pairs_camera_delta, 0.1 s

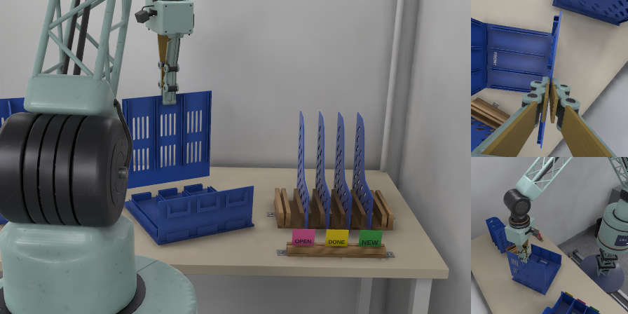R -170 -156 1682, -4 93 35, -46 -33 82, 2. Base. Camera 693, 3 -94 -33

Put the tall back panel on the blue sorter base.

position x=+1 y=+10 z=+2 rotation rx=+0.5 ry=+0.0 rz=+0.0 grip=-2 | base forward=+0 left=+0 turn_left=+0.0
